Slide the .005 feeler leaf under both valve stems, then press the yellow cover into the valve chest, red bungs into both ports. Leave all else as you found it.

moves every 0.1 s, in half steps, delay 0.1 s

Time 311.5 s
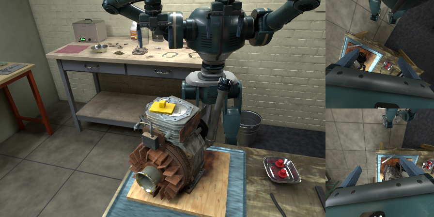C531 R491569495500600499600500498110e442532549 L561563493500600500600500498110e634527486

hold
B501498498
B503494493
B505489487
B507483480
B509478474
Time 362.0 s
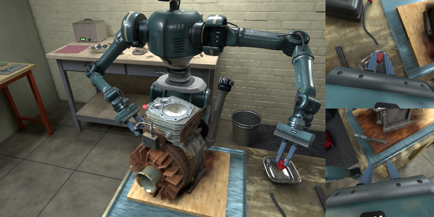C531 R471658464559569458442500418038e403620554 L597647398462583460431503572016e634571487

L429430465497504488500
L426430465497504488500
L428428464497504488500
L428428464497504488500
L428430464497506488500
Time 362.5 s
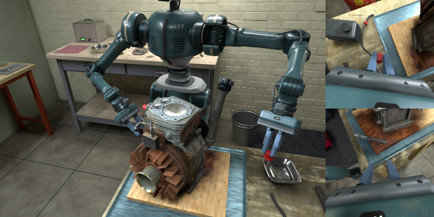C531 R471658464559569458442500418038e403620554 L578628389470586459435513575016e628567477

L428430464497506488500
L428430464498504487500
L427430466498504487500
L428430471497506488500
L430430481496506486500
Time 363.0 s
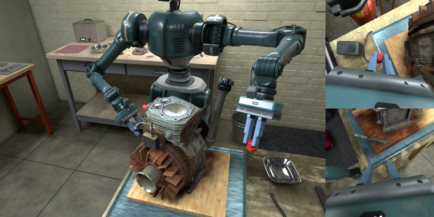C531 R471658464559569458442500418038e403620554 L558609379479588458441522577016e615559463

L433432496495506482500
L433434515495508477500
L436436533494510473500
L435442547495512470500
L437448556493512468500
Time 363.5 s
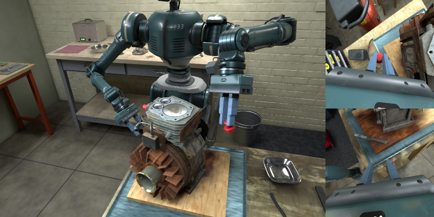C531 R471658464559569458442500418038e403620554 L540590380492589455452537580016e600549455

L435460562493512468500
L433470566493512468500
L432484567494512466500e430452496
L430496568494514466500e421452497
L428502569494514466500e414462497
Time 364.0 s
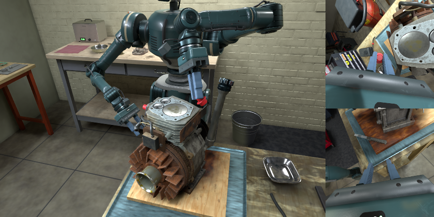C531 R471659464559569458442500418038e403620554 L522580397514585449476553581016e585537452

L428506569492512467500
L427506570492512467500
L427506570494514466500
L430512568494514466500e387470529
L432520564494512466500e384472538
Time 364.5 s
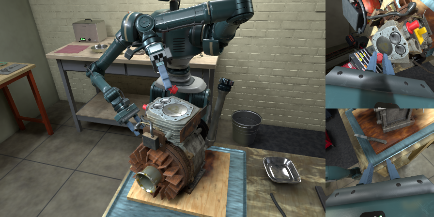C531 R471659464559569458442500418038e403620554 L502581416532573440505562578016e559529453

L436532559492512467500e388490538
L444548554493514468500e392504540
L455560544493512468500e399514540
L464564536495510470500e413530531
L477558523496510476500
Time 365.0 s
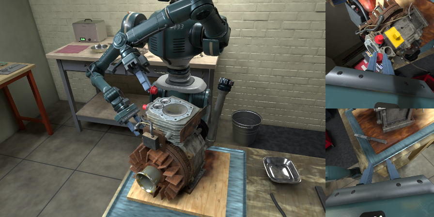C531 R471658464559569458442500418038e403620554 L487591431546556431534561572016e529527464

L489544512496508483500
L501526502499504491500
L506514498499502496500
L508506494
L507502496
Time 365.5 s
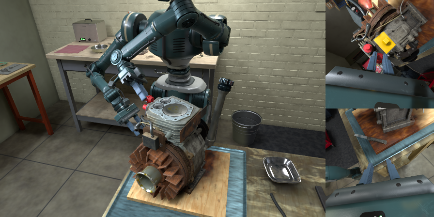C531 R471658464559569458442500418038e403620554 L484601435549547427546557568016e519534466

hold
hold
hold
L502500499
L505500497
L507500493
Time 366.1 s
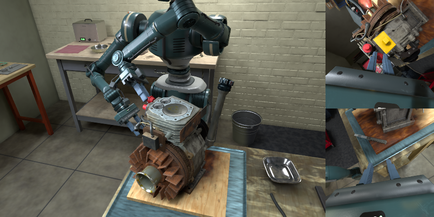C531 R471658464559569458442500418038e403620554 L485602434549547427546557568016e520533466

L509500492
L512500492
L512498492
L513498491
L513500491
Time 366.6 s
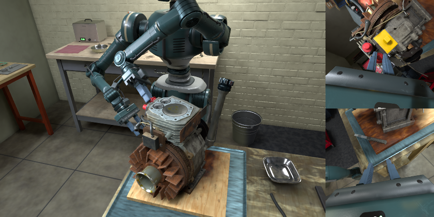C531 R471658464559569458442500418038e403620554 L488602432549547426546557567016e522533465

L515500490
L515500490
L517500489
L517500486
L526500481
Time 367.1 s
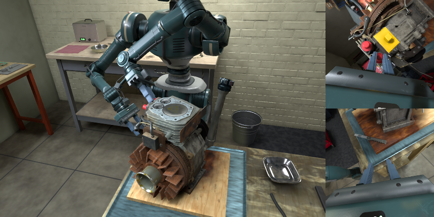C531 R470658464560568458442500418038e403620554 L491602430548548426547557567016e525532463

L531500477
L534500475
L534500472
hold
L536500471498496497500
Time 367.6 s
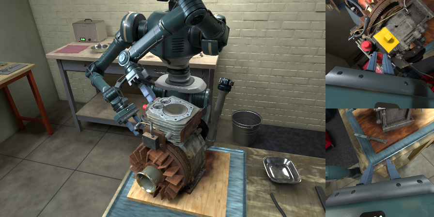C531 R470658465560568458442500418038e402620554 L491602430547549426547557567016e527531463

hold
hold
L531500475
L524500479
L514500486
L507500493
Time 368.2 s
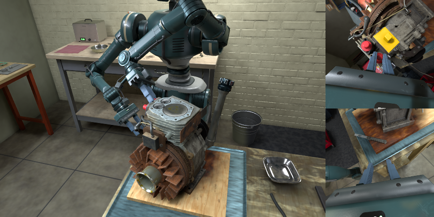C531 R470658464560568458442500418038e403620554 L491602430547548426547557568016e527531463

L501500497
L497500499
L496500501
hold
hold
L496500501499500498517
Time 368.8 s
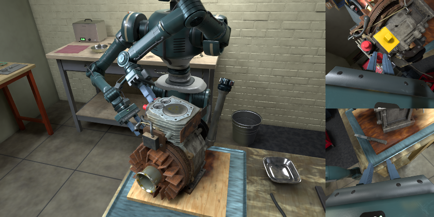C531 R471658464559569458442500418038e403620554 L491602430548548427547557568016e525532463

hold
hold
hold
L499500503
L494498506
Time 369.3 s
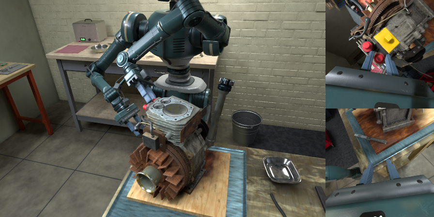C531 R471658464559569458442500418038e403620554 L490602430549547426547557567033e524532463

L487492513
L482486524
L483474535500500500533
L488458547
L497444550
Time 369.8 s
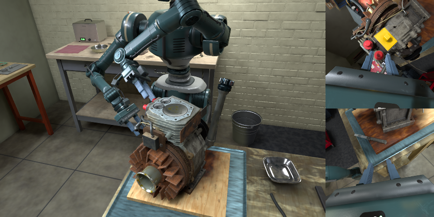C531 R471659464559569458442500418038e403620554 L487598435549547426547557567034e522531466

L508440548e508446538
L511450538e509446542
L508466526e507466529
L503482512
L502494503
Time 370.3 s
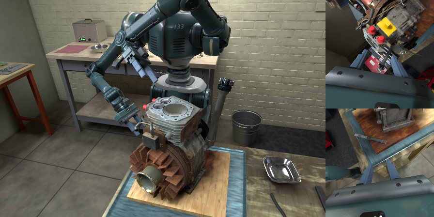C531 R471658464560569458442500418038e403620554 L488585446548547426547557567066e524520474

hold
hold
hold
hold
hold
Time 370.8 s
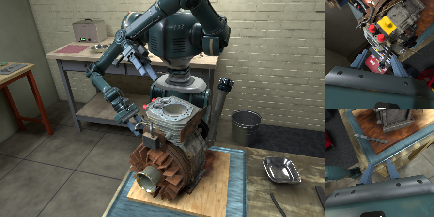C531 R471658464559569458442500418038e403620554 L488584447549547426547557567066e524519475

hold
hold
hold
hold
hold
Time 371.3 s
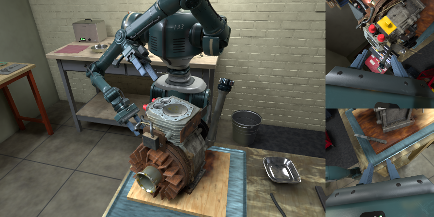C531 R471658464559569458442500418038e403620554 L488584447549547426547557567066e524519475

done
